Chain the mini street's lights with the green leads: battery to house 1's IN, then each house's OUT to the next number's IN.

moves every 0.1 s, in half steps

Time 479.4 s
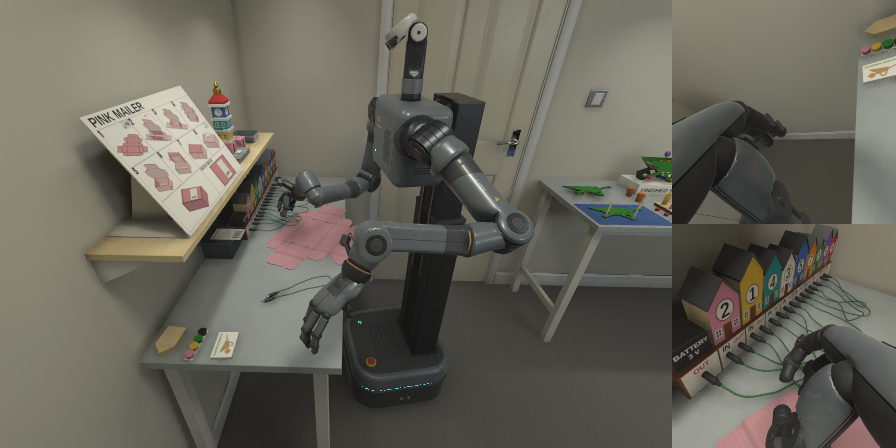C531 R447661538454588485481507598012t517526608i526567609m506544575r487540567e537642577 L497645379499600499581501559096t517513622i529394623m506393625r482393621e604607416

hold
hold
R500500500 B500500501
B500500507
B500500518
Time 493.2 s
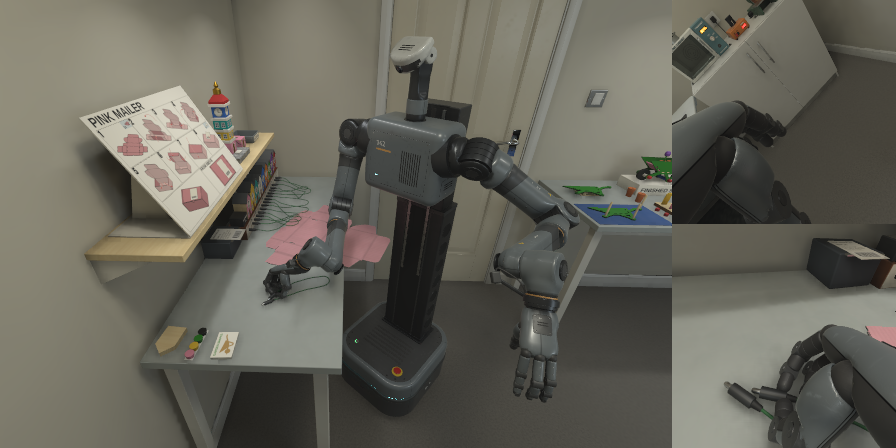C531 R452689449473588460426507567001t518532607i525555609m506544572r487540564e507654537 L600659362500600499528501596096t517513622i529394623m506393625r482393621e663621457

R499490502t500504499m500500497r500500497
R500482500t500503499m500500497r500500497
R501478498i500498499m500500497r500501498
R501482498m500500499
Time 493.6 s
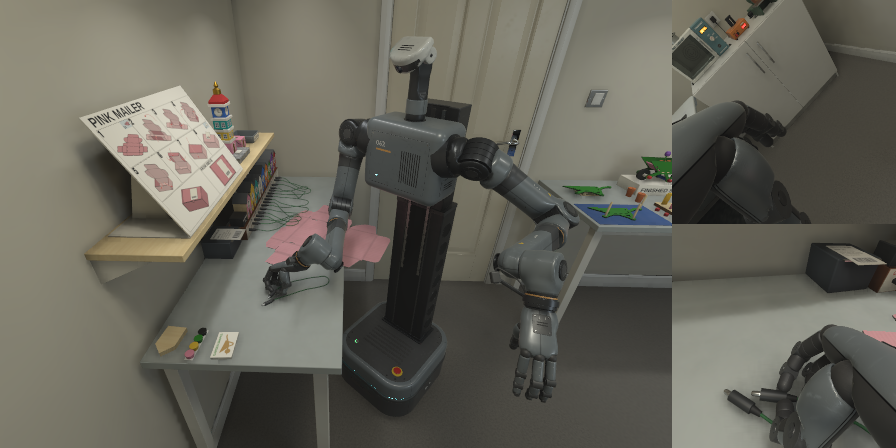C531 R452686449473588461426507567000t517533607i525555609m506544568r487540560e507654536 L600659362500600499528501596096t517513622i529394623m506393625r482393621e663621457

R498490499r500501500
Rm500500501
hold
hold
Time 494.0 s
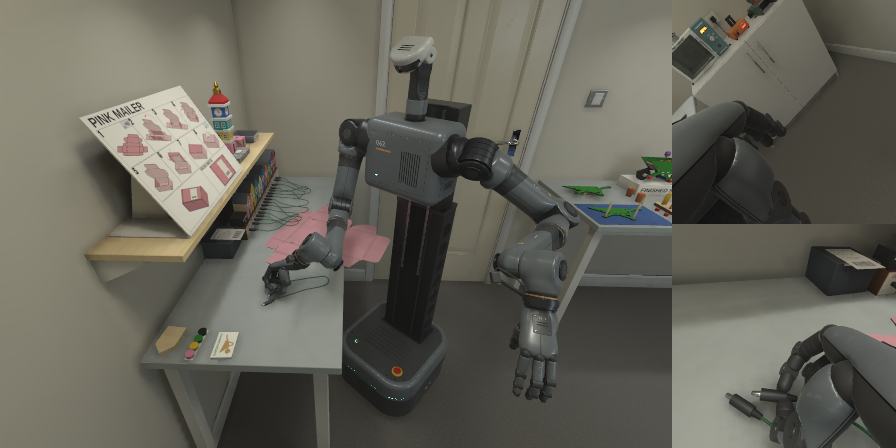C531 R451684449473588461426507567000t517533607i525555609m506544568r487541560e507654536 L600659362500600499528501596096t517513622i529394623m506393625r482393621e663621457

R503492506t501504499i500496498
R509482512t501505499i499495498m500500498r500501499
R513466521m500500497r500501498e502502517
R518454529t501505498r500501498e501504522
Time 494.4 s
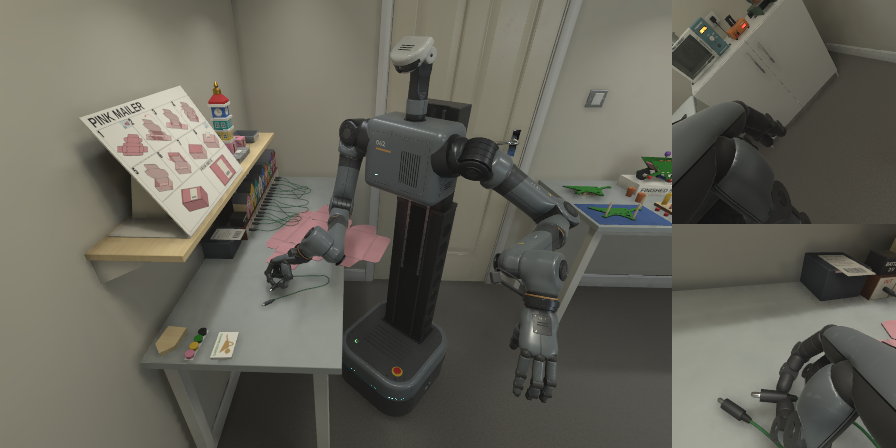C531 R454679452472588460426507567000t516533608i525554609m506544566r487542559e508654538 L600659362500600499528501596096t517513622i529394623m506393625r482393621e663621457

R520448537i500495497m500501498r500501498e507504525
R522446543500502500500t502506497i500494496m500501498e510504527
R521446552t502507497i499493496r500500499
R520446560500502500500t502508497i499492495
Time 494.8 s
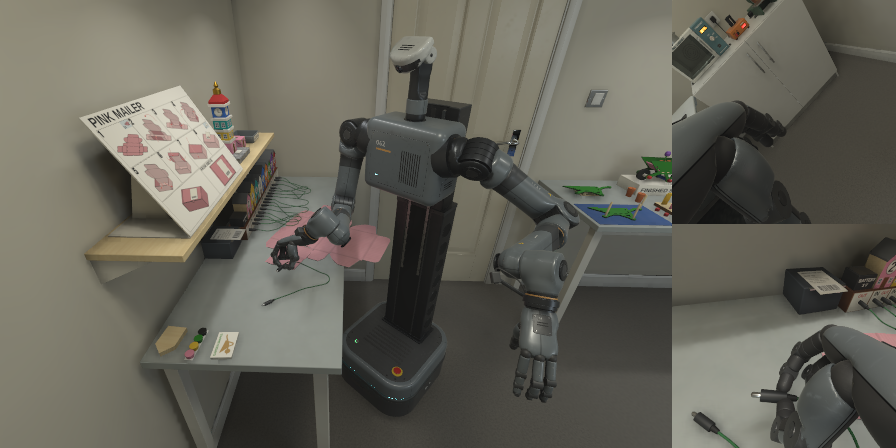C531 R458668462472587460427507568000t516533607i525554609m506545564r486543557e510655545 L600659362500600499528501596096t517513622i529394623m506393625r482393621e663621457

R516448567502504501500t502509496i499491494
R517450570t502510496i499490494
R516452567500504500500t503511495i499489493
R515456562e504498537
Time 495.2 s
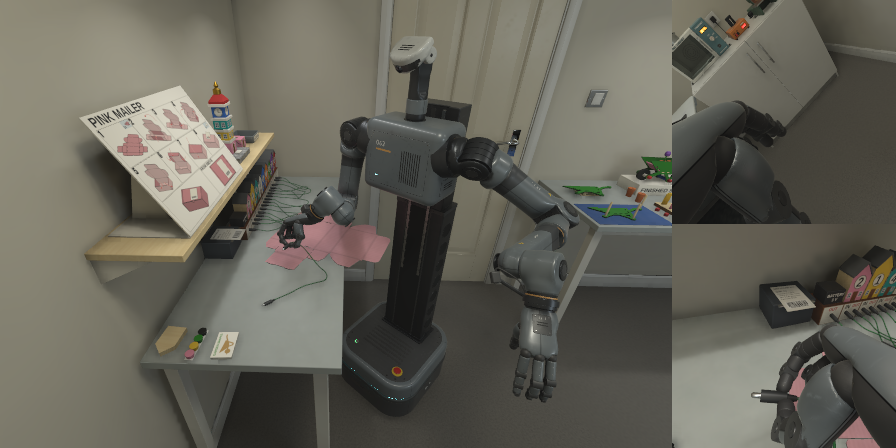C531 R462657477471587461428507569000t516534607i525554609m506545564r486543557e513655554 L600659362500600499528501596096t517513622i529394623m506393625r482393621e663621457

R510468547e500498528
R505480531503502499500e507500516
R504490514t503509496i499491494
Rt503506498i500494497r500500499
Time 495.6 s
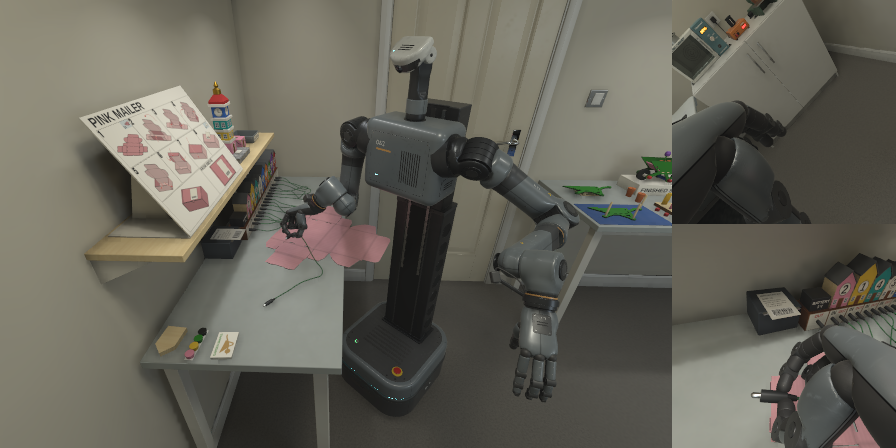C531 R463653483471588462429507570000t516534607i525554609m506545564r486543557e514655558 L600659362500600499528501596096t517513622i529394623m506393625r482393621e663621457

R500500500t503505498i500495497
hold
hold
hold
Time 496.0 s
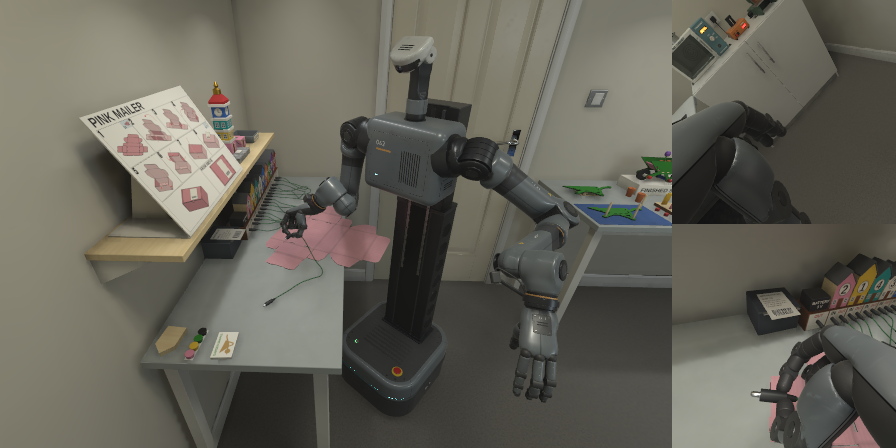C531 R463653483471588462429507570000t516533608i525554609m506545564r486543556e514655558 L600659362500600499528501596096t517513622i529394623m506393625r482393621e663621457

B500500494
B500500484
B500500471
L497498501 B500500460
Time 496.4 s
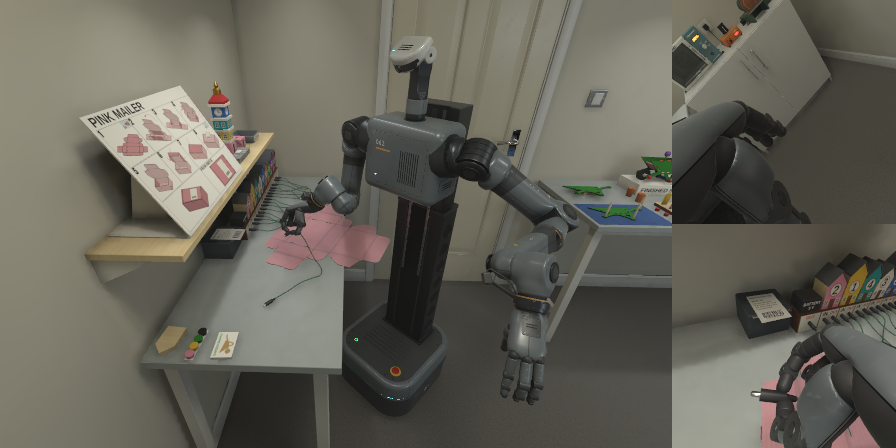C531 R462653489469588464433507574000t516533608i525554609m506545564r486543556e515655560 L591659361500600499534501594096t517513622i529394623m506393625r482393621e660621453

L496498500 B500500450
R499500502 L496500500 B500500442
R499500502 B500500435
B500500428
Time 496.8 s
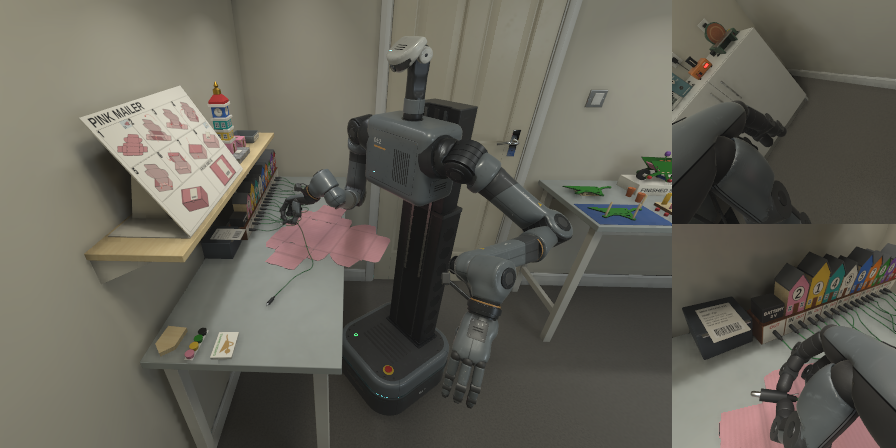C531 R457653509463588470447507585000t517533608i525554609m506545564r486543556e522655569 L562659360500600499550501587096t517513622i529394623m506393625r482393621e647621440

R499500502 B500500423
L498498501 B500500420
R500500502 B500500420
B500500420
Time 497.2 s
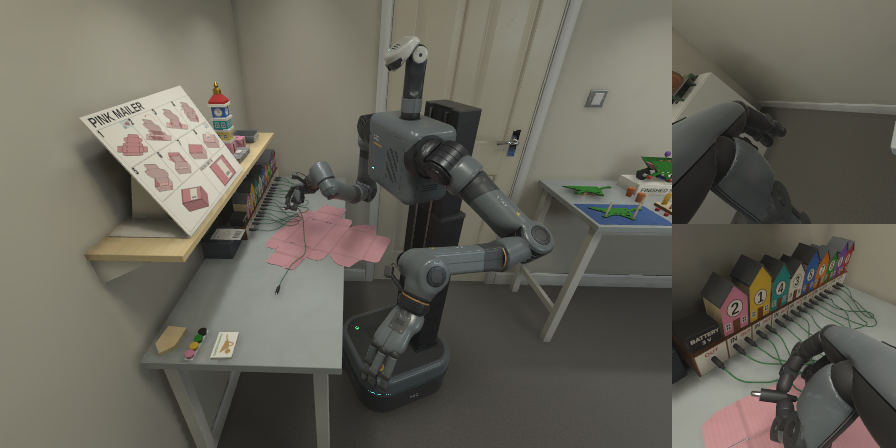C531 R457653537457588479468507595000t517533608i525554609m506545564r486543556e535655580 L524659367499600499569501573096t517513622i529394623m506393625r482393621e626621425

B500500423
B500500426
B500500432
B500500439
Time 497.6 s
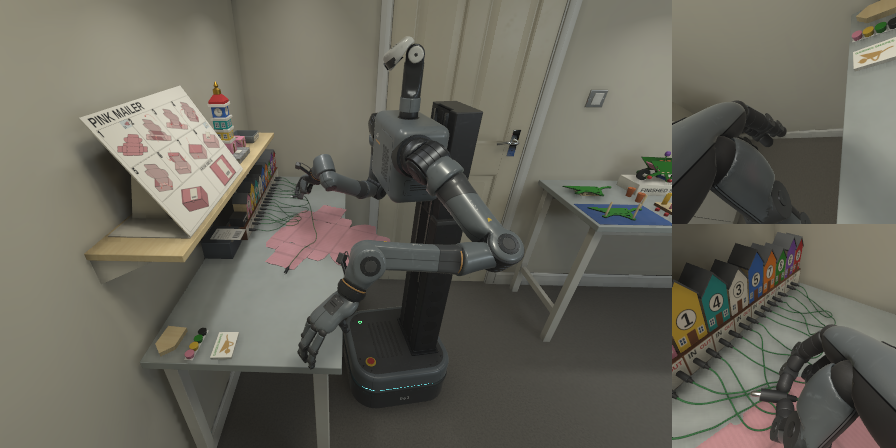C531 R463653562453588489489507599000t517533608i525554609m506545564r486543556e548655587 L492659382499600500583501556096t517513622i529394623m506393625r482393621e603621416

L502500500 B500500448
B500500458
R500500498 B500500468
L501500498 B500500479
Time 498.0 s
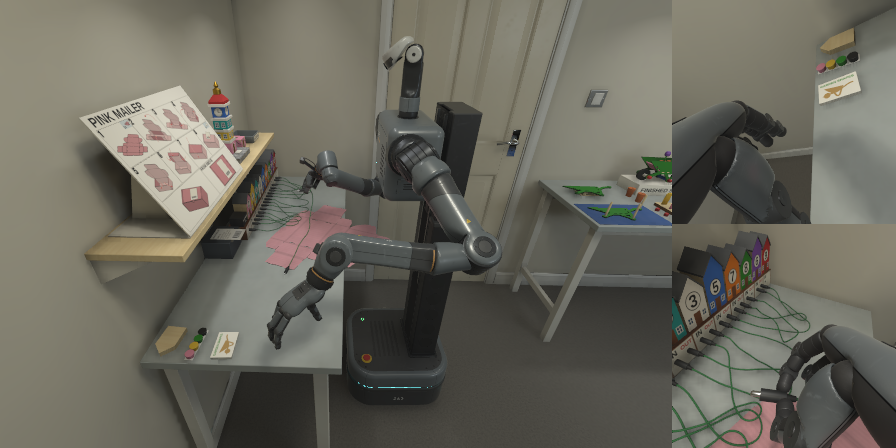C531 R468653575452588495501507600000t517533608i525554609m506545564r486543556e557655590 L476659392499600500589501546096t517513622i529394623m506393625r482393621e588621413

B500500491
R501500498 L503500497
hold
hold
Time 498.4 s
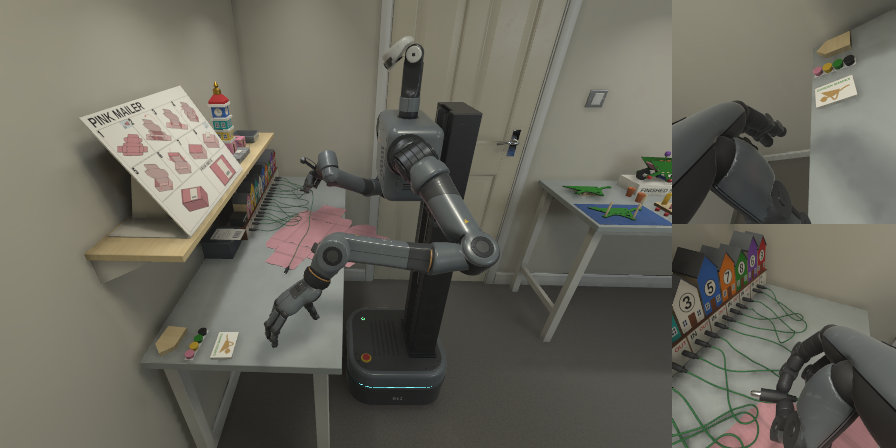C531 R469653575452588495502507600000t517533608i525554609m506545564r486543556e558655590 L475659393499600500589501545096t517513622i529394623m506393625r482393621e587621413

hold
hold
hold
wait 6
R503494503
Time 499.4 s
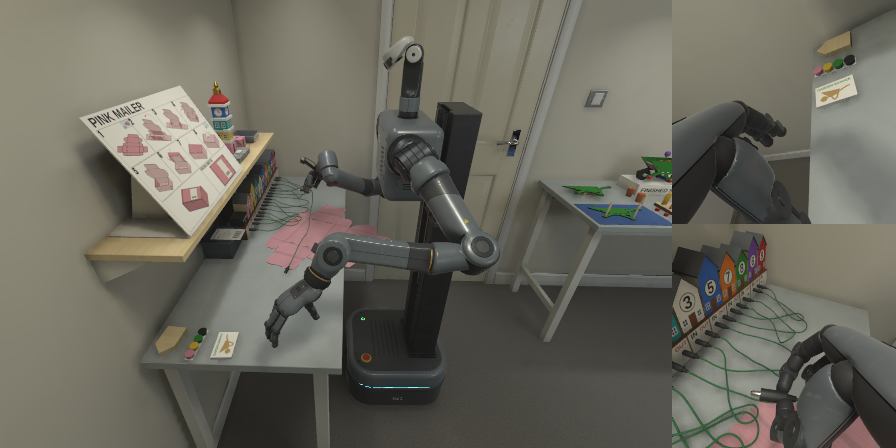C531 R469653575452588495502507600000t517533608i525554609m506545564r486543556e558655590 L475659393499600500589501545096t517513622i529394623m506393625r482393621e587621413

R506486507500498500500e507502490
R512474513500496500500e513502482
R518464518500496500500e514502477
R520458519500496500500e514502475
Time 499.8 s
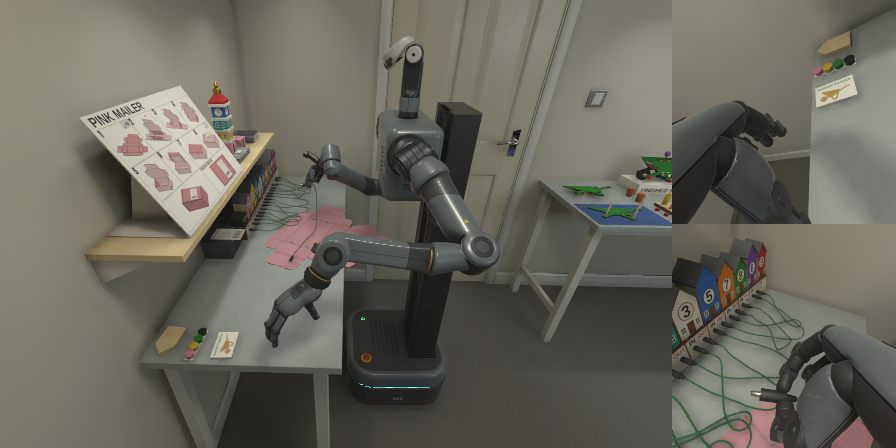C531 R472647578453588494499507600000t517533608i525554609m506545564r486543556e560656587 L475659393499600500589501545096t517513622i529394623m506393625r482393621e587621413

R523458522500496500500e514500475
R526464526500496500500e516500485
R529472527500496500500e525498486
R529480527e542496452
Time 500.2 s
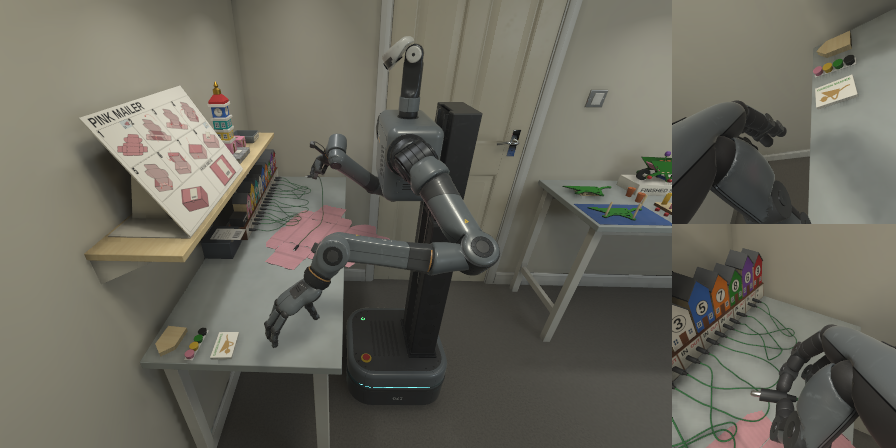C531 R478639584453588492496507600000t517533608i525554609m506545564r486543556e564656583 L475659393499600500589501545096t517513622i529394623m506393625r482393621e587621413

R520490519e540494436
R509498508e522496460
hold
R498500501
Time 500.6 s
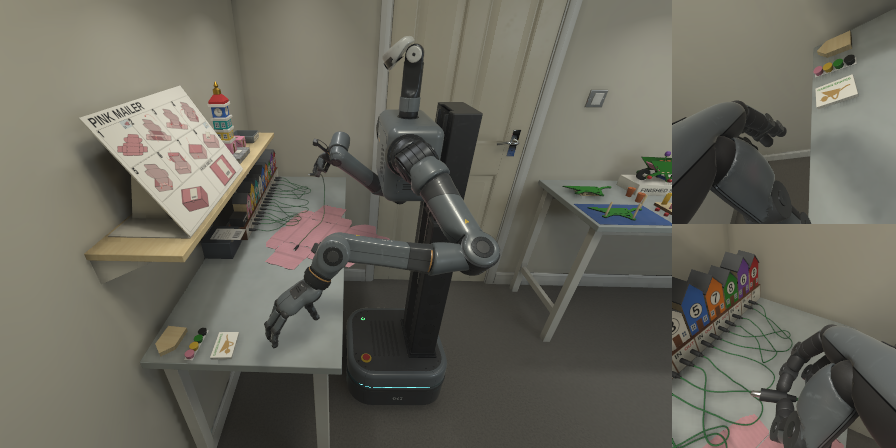C531 R480639585453588492496507600000t517533608i525554609m506545564r486543556e569655574 L475659392499600500589501545096t517513622i529394623m506393625r482393621e587621413

hold
hold
hold
hold
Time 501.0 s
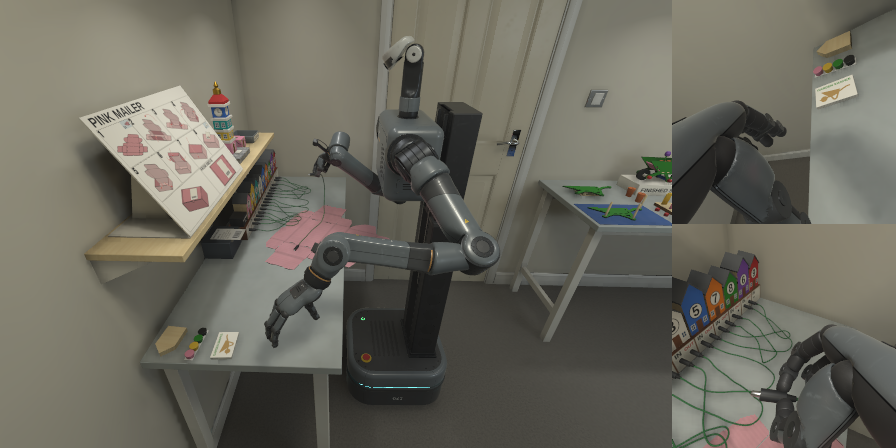C531 R480639585453588492497507600000t517533608i525554609m506545564r486543556e569655574 L475659393499600500589501545096t517513622i529394623m506393625r482393621e587621413

hold
hold
hold
R498510509499498498500
R495522518497496497500
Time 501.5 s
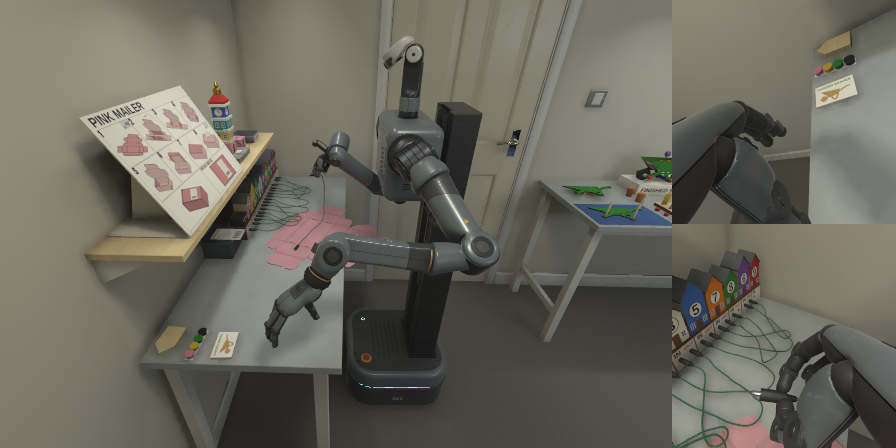C531 R479640586453588492496507600000t517533608i525554609m506545564r486543556e570655574 L475659393499600500589501545096t517513622i529394623m506393625r482393621e587621413

R491540532494496495500
R486554544493494496500
R484562553492494494500
R486564558492492494500t502507497i500493495e523496535
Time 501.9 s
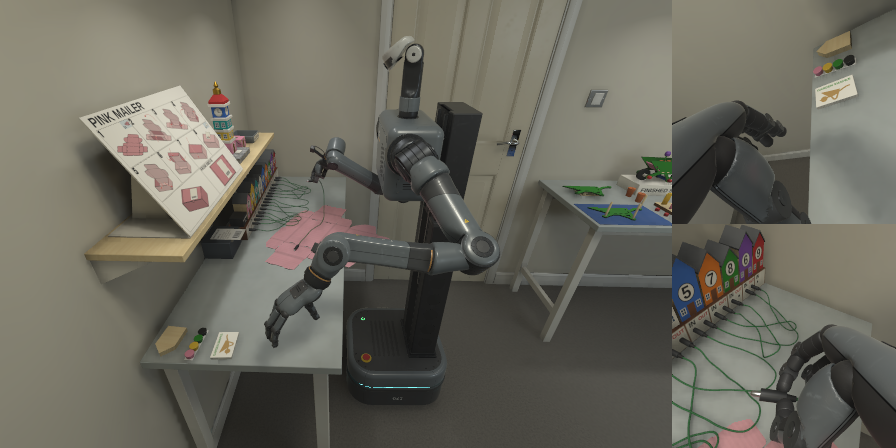C531 R476652596457589485492513599000t517533608i525554609m506545564r486543556e575654576 L475659393499600500589501545096t517513622i529394623m506393625r482393621e587621413

R496558564494490495500t502508497i499492495e533490570
R506546571495488497500t502509496i499491494e547480588
R519536580498486499500t502510496i499490494e557470581
R528530581500486500500t503511495i499489493e561466553
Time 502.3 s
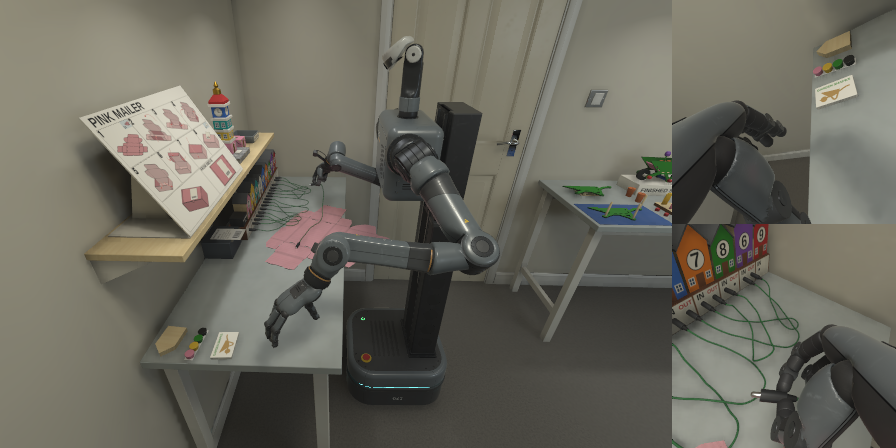C531 R478662611461590478482516597000t516533607i525554609m506545564r486543556e584650591 L475659393499600500589501545096t517513622i529394623m506393625r482393621e587621413

R530526581500484500500e559468531
R530524581500484500500e550470521
R530524583500488500500e543472519
R532520582500492500500e537472518
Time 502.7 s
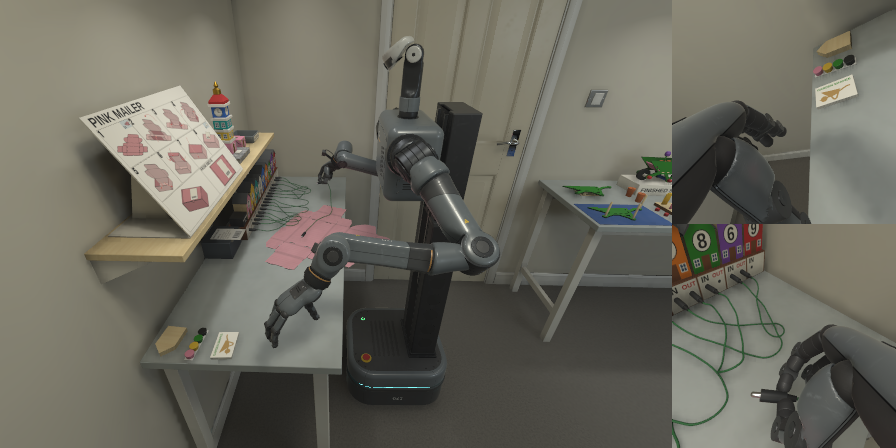C531 R485667628464589474472516595000t516533607i525554609m506545564r486543556e595643597 L475659393499600500589501545096t517513622i529394623m506393625r482393621e587621413

R534514582t503509496i499491494e530476516
R536508581t503506498i500494496e525480514
R534506582501502502500t503505498i500495497e518482513
R530504581501504502500e511484518
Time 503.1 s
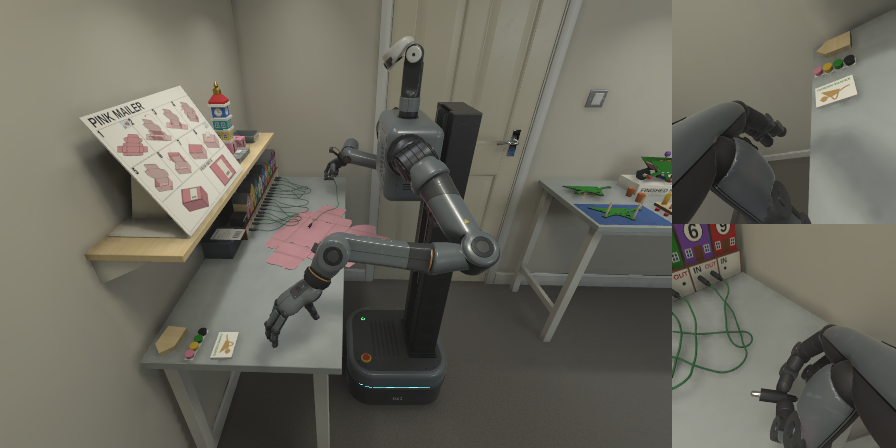C531 R492669645463589474471516594000t517533608i525554609m506545564r486543556e600639600 L475659393499600500589501545096t517513622i529394623m506393625r482393621e587621413

R514504577502508499500t502505498
R494506571502512499500
R466506562500516500500
R443508556500520500500
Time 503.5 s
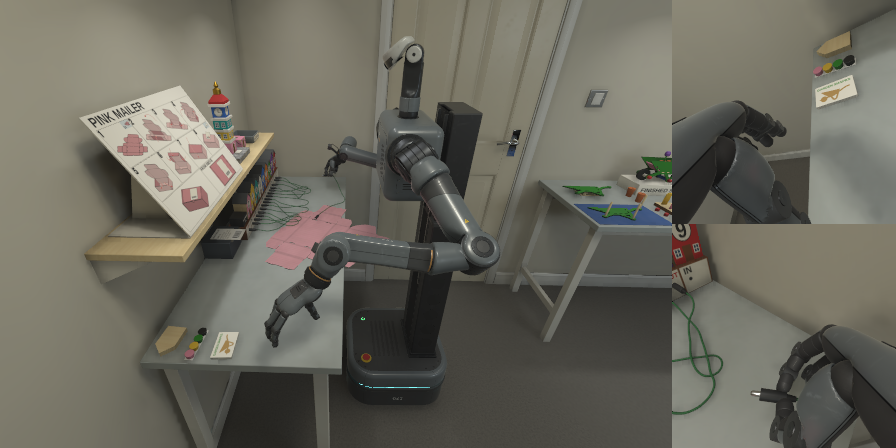C531 R489670660461589477480516597000t517533608i525554609m506545564r486543556e595640606 L475659393499600500589501545096t517513622i529394623m506393625r482393621e587621413

R432508551502520499500t502506498i500494496
R430508552502520499500t502507497i500493495
R430508552502522499500t502508497i499492495e416512535
R429510550502522499500t502510496i499491494
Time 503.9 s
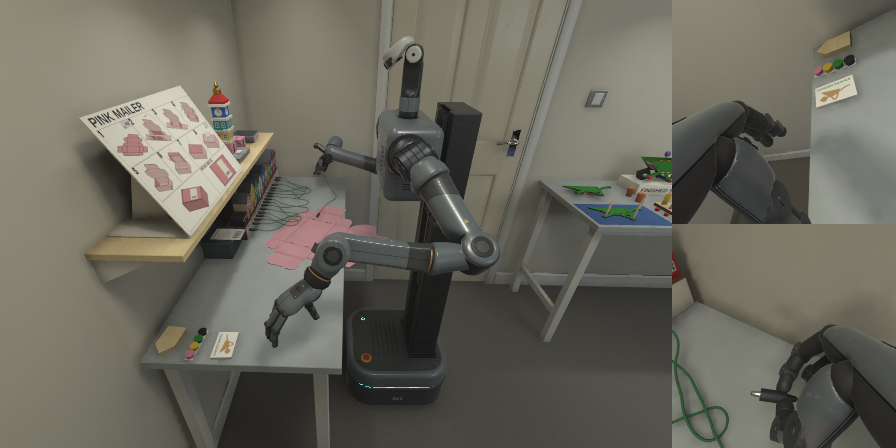C531 R474672672458589484496516599000t517533608i525554609m506545564r486543556e577644614 L475659393499600500589501545096t517513622i529394623m506393625r482393621e587621413

R428510546502522499500i499490493
R424510541502520499500t503511495
R420510534502520499500
R419512528501518502500
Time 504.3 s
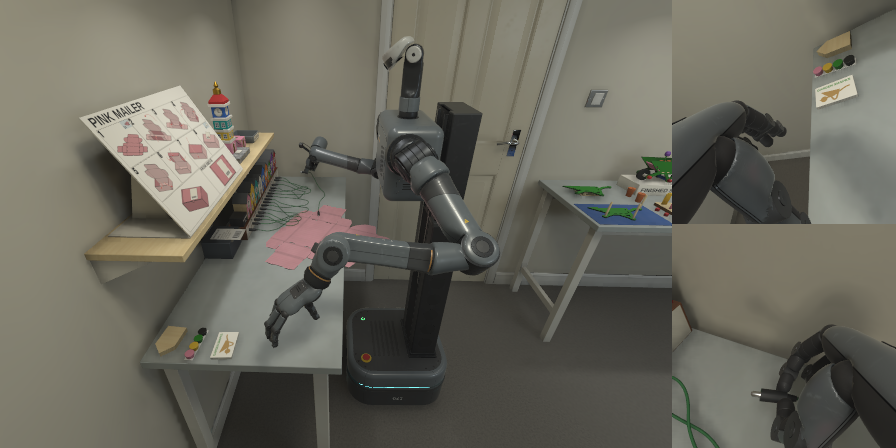C531 R457674681457590490511516598000t516534607i525554609m506545564r486543556e557644619 L475659393499600500589501545096t517513622i529394623m506393625r482393621e587621413

R418514526501518502500
R419514524502518499500e409478508
R423514522502518499500
R429516521502514501500
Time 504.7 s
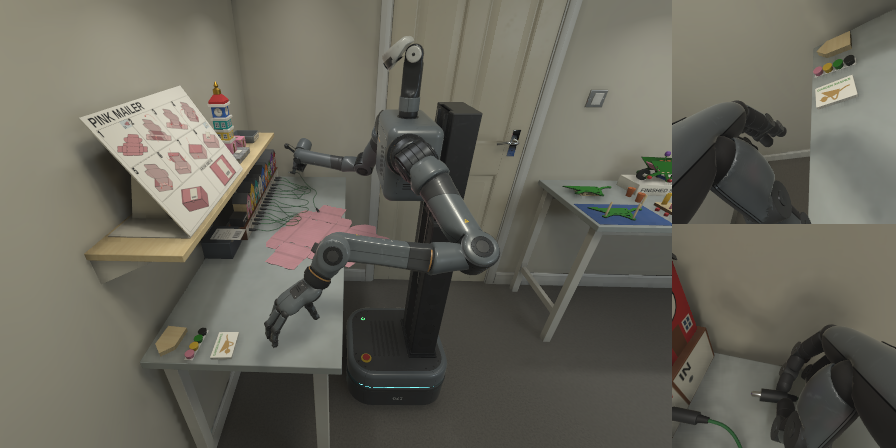C531 R440677687456590496523516596000t516534607i525554609m506545564r486543556e537640620 L475659393499600500589501545096t517513622i529394623m506393625r482393621e587621413

R443520511501510502500
R457520504
R471516502
R484510501
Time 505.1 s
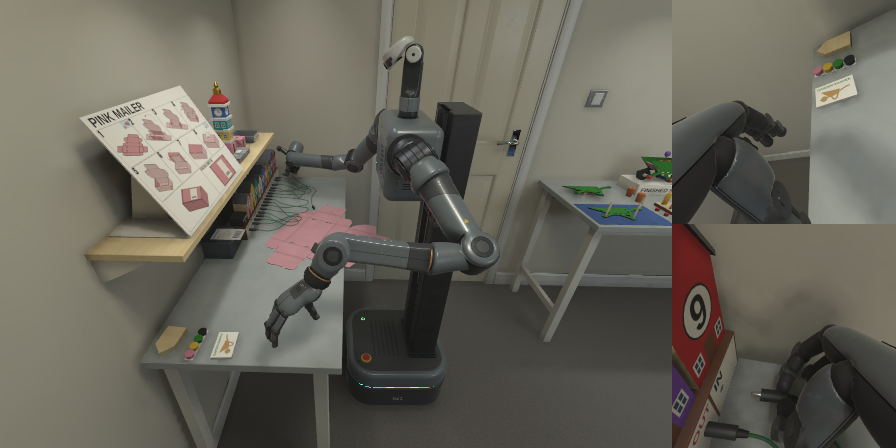C531 R431681688455589497526516595000t516534607i525554609m506545564r486543556e525635619 L475659393499600500589501545096t517513622i529394623m506393625r482393621e587621413

R494506500t503507497i500492495
Rt503504499i500495497
hold
Rt502505498
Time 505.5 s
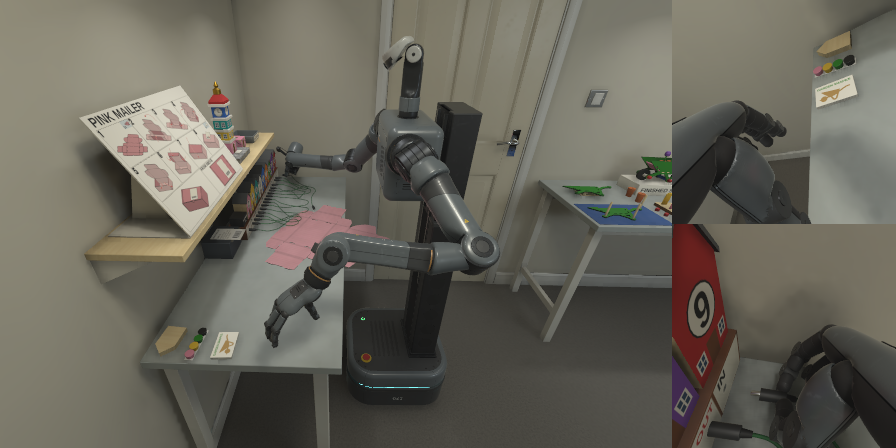C531 R431682688455589497526516595000t517533608i525554609m506545564r486543556e524635619 L475659393499600500589501545096t517513622i529394623m506393625r482393621e587621413

hold
R498500501
R494502502499500498500
R488502501
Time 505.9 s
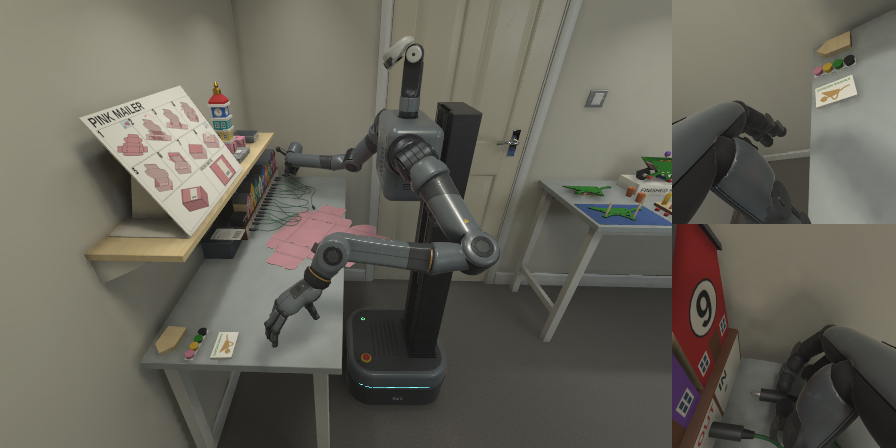C531 R430682689456590497526516595000t517533608i525554609m506545564r486543556e523635619 L475659393499600500589501545096t517513622i529394623m506393625r482393621e587621413

R480504502
R476506505501502498500
R478502504
R484500501500500500500
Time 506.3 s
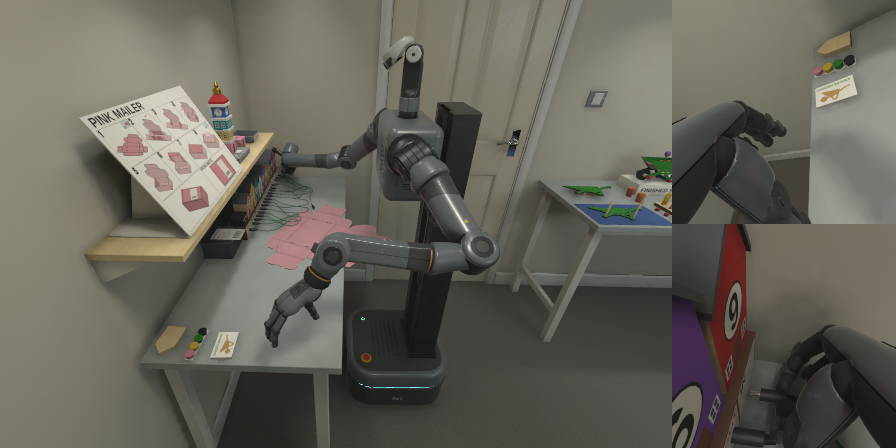C531 R426683689457590498527515595000t517533608i525554609m506545564r486543556e517631618 L475659393499600500589501545096t517513622i529394623m506393625r482393621e587621413

R487500500
R490502501501500502500
R490502501
R492504500
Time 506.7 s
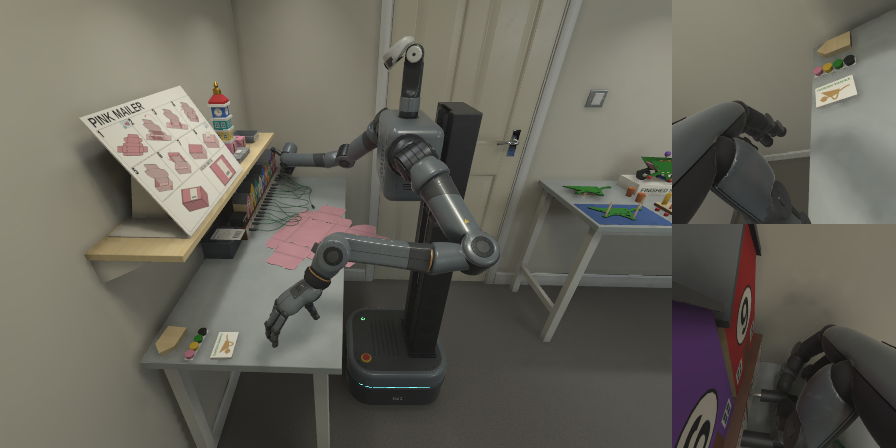C531 R424683690456590498527515595000t516533608i525554609m506545564r486543556e515629618 L475659393499600500589501545096t517513622i529394623m506393625r482393621e587621413

Rt502507497i500493496
Rt502508497i499492496
Rt502509496i499491495
Rt503510496i499490494
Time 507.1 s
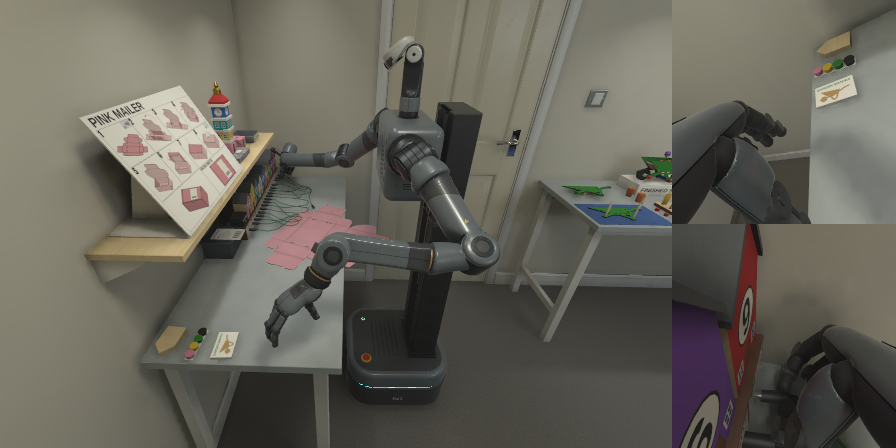C531 R424683690456590498527516595000t516534607i525554609m506545564r486543556e514629618 L475659393499600500589501545096t517513622i529394623m506393625r482393621e587621413

R497502497t504513494i499488492r500500501
R492500494501500502500t505518491i499484488
R486498489502502506500i499483488
R481498487502502508500i499482487
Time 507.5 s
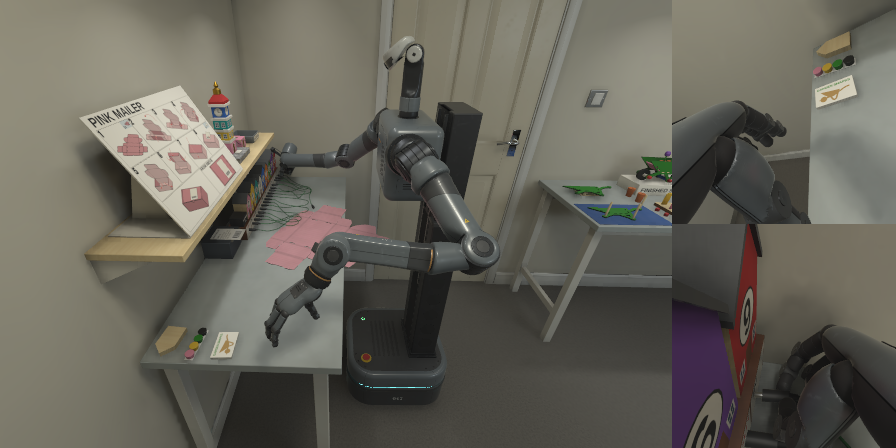C531 R423683690454589499528516595000t515535607i525554610m506545564r486543557e515629618 L475659393499600500589501545096t517513622i529394623m506393625r482393621e587621413

R479498485502500508500t506517491
R477498484502500506500
R470498482502500506500 L499502496
R465500481504498505500
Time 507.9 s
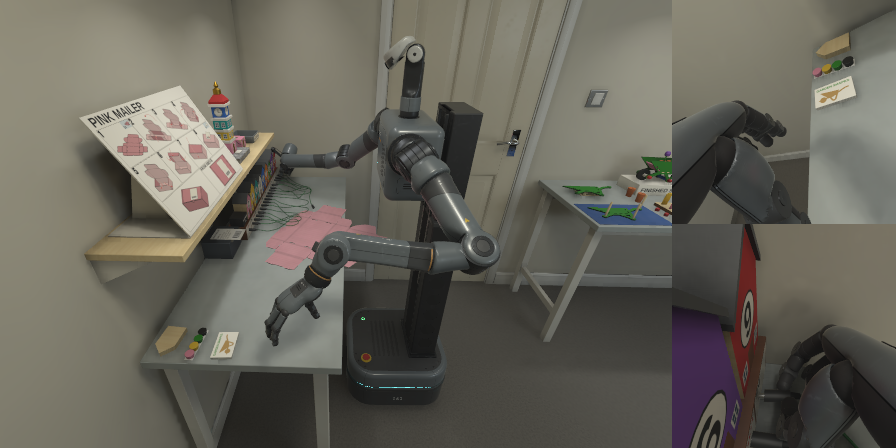C531 R422682689451587500528516595000t512537606i525555610m506545564r486543557e515630617 L475658393499600499589501545096t517513622i529394623m506393625r482393621e587621413

R465500481 L499504496
R467502481
R469502480 L495504497
R469502480501498502500
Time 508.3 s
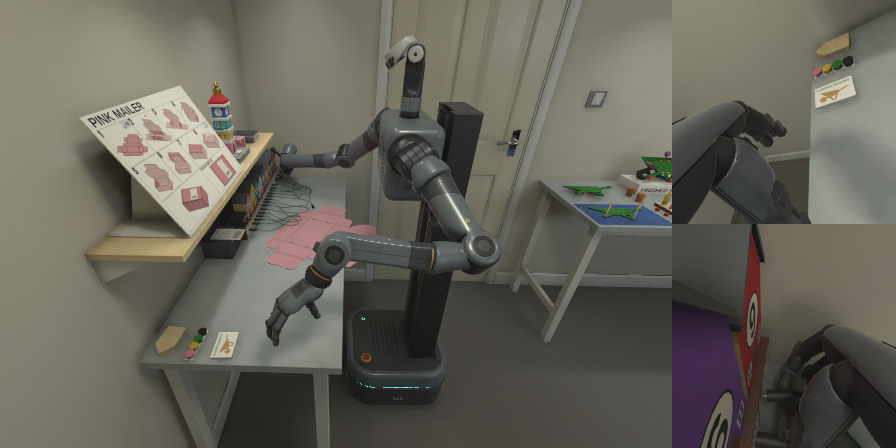C531 R421682689450587500528516595000t512538606i525556610m506545564r486543557e514629617 L476658393499600499589501545096t517513622i529394623m506393625r482393621e587621413

L495504497
hold
Rt509517490i498478484
R477502486t510523484i498473476 L493504498500498500500
R484502490t511524483i498472475
